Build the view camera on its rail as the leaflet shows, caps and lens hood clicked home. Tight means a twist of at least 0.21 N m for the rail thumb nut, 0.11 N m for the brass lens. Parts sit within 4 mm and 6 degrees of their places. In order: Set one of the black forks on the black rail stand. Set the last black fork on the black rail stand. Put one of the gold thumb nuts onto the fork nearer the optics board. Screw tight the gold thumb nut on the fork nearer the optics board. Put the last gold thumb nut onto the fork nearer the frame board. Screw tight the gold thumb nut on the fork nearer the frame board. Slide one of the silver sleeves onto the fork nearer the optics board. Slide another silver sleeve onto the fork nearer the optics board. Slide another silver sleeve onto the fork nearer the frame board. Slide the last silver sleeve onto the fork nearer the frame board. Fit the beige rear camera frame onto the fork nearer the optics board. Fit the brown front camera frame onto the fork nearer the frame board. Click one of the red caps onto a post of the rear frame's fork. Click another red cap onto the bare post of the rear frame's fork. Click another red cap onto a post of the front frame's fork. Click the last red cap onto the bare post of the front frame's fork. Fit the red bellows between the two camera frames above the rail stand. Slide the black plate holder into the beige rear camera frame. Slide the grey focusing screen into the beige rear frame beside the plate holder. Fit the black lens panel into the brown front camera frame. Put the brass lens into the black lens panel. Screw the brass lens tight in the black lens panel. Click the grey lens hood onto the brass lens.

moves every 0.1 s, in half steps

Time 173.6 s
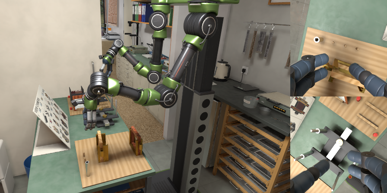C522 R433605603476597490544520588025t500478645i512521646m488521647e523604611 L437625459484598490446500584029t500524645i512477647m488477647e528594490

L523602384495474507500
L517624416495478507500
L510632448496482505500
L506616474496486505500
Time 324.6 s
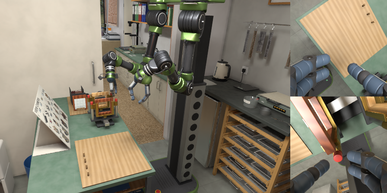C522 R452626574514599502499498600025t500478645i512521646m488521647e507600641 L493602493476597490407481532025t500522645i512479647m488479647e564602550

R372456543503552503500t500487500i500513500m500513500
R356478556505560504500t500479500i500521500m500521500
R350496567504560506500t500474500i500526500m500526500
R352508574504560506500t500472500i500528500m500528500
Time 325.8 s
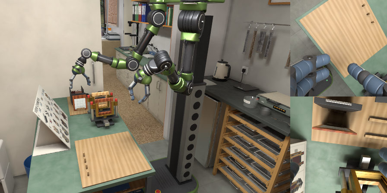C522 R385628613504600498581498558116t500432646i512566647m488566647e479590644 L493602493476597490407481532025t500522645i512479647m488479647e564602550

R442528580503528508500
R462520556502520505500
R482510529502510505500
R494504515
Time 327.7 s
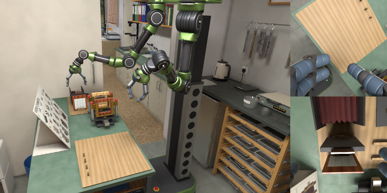C522 R372632633499600501590500544116t500432646i512566647m488566647e472589657 L491602499476597490407480531025t500522645i512479647m488479647e560602560

B499451500
B499456500
B499468500
B499484500
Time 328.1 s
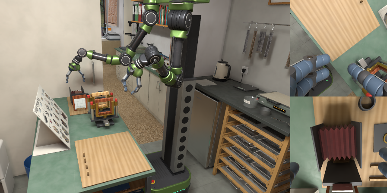C522 R363634657500600499590500544116t500432646i512566647m488566647e465589674 L482601523477597489407481532025t500522645i512479647m488479647e553602578

hold
hold
hold
hold
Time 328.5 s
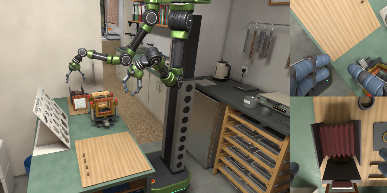C522 R364632653499600500590500544116t500432646i512566647m488566647e465589675 L483602520476597490407480531025t500522645i512479647m488479647e553602578

hold
hold
hold
hold
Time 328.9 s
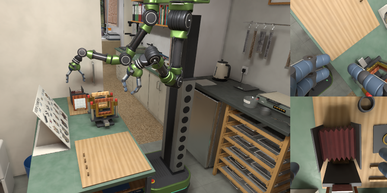C522 R363633656500600500590500544116t500432646i512566647m488566647e465589675 L482601522477597489407481532025t500522645i512479647m488479647e553602578

hold
hold
hold
hold
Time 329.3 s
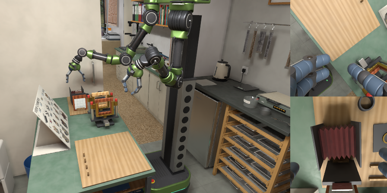C522 R364633655500600500590500544116t500432646i512566647m488566647e465589675 L482602521476597490407481532025t500522645i512479647m488479647e553602578

R501502503
R499518502
R500534500
R501542498
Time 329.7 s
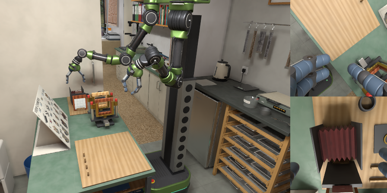C522 R363635655500600500590500544116t500432646i512566647m488566647e465589675 L482601522476597490407481532025t500522645i512479647m488479647e553602578

R501540498
R500526500
R502512501
hold
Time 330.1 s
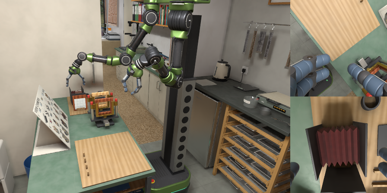C522 R363641655500600500590500544116t500432646i512566647m488566647e465589675 L482602521476597490407481532025t500522645i512479647m488479647e553602578

hold
hold
R502510501500502500500
R501522503
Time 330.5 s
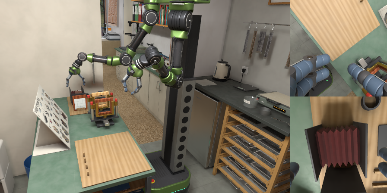C522 R363642655500600500590500543116t500432646i512566647m488566647e465589675 L482602522476597490407481532025t500522645i512479647m488479647e553602578

R501534503
R502536501
R502534501
R502528501500500500500t500504500i500497500m500496500
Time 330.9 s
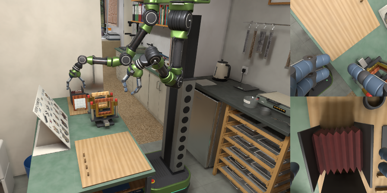C522 R363648655500600500590500543116t500432646i512566647m488566647e465589675 L482602522476597490407481532025t500522645i512479647m488479647e553602578

R502516501t500512500i500489500m500488500
Rm500488500
Rt500511500i500490500m500489500
Rt500499500i500501500m500501500
Rt500508501i500496501m500494501
Rt500517501i500488501m500487501
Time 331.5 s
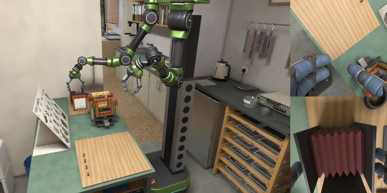C522 R363650655500600500590500543099t500441646i512558647m488557646e465589675 L482602522476597490407481532025t500522645i512479647m488479647e553602578

Rt500526500i500481501m500480501
Rt500524500m500480501
Rt500524499i500481500m500478500
R504496502
R504486502
R502468501t500524500
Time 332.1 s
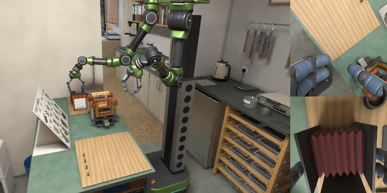C522 R363649655500600500590500543095t500444645i512556647m488556646e465589675 L482602522476597490407481532025t500522645i512479647m488479647e553602578

R502434501500494500500
R500402500500486500500
R500368500500476500500
R503348499498470499500
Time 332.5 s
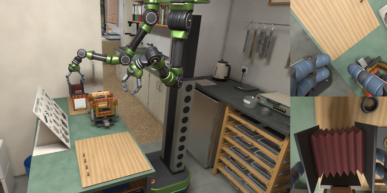C522 R363632655500600500586500551095t500444645i512556647m488556646e464588675 L482602522476597490407481532025t500522645i512479647m488479647e553602578

R506338496498462499500
R513336490498456499500
R526344472500450500500
R546354452501446498500
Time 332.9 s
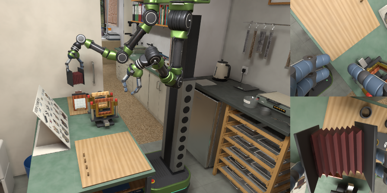C522 R365606653500600500570501571095t500444645i512556647m488556646e458584675 L482602522477597490407481532025t500522645i512479647m488479647e553602578

R569382425501444498500
R587408403501442498500
R601442390499440497500
R606466381499438497500
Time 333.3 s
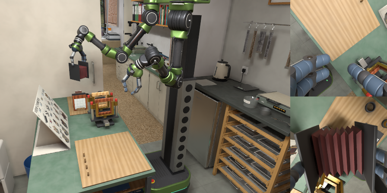C522 R379591637500600500543500590095t500444645i512556647m488556646e457583670 L482602522477597490407481532025t500522645i512479647m488479647e553602578

R610486376499438497500
R613494375499440497500
R613498375499440497500
R613498375498442499500
